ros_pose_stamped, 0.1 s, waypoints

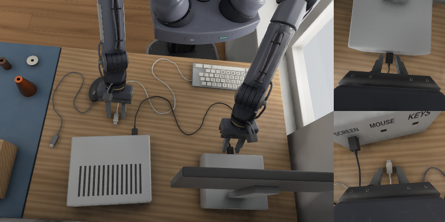R 481 -422 798, 46 -11 -88, -23 -97 0, 40. L 668 -45 834, 47 -9 -88, -18 -98 0, 35. Camera 821 -360 1691, -34 13 -93, 15 99 8
right_pose: {position: {x: 0.4808, y: -0.4225, z: 0.7975}, orientation: {x: 0.964, y: -0.110, z: 0.240, w: 0.027}}
right_gripper: {position: 0.0397}
left_pose: {position: {x: 0.6684, y: -0.0453, z: 0.8340}, orientation: {x: 0.966, y: -0.087, z: 0.243, w: 0.023}}
left_gripper: {position: 0.0347}

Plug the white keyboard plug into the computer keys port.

right_pose: {position: {x: 0.4806, y: -0.4224, z: 0.7963}, orientation: {x: 0.964, y: -0.109, z: 0.241, w: 0.027}}
left_pose: {position: {x: 0.6683, y: -0.0452, z: 0.8342}, orientation: {x: 0.967, y: -0.083, z: 0.240, w: 0.020}}
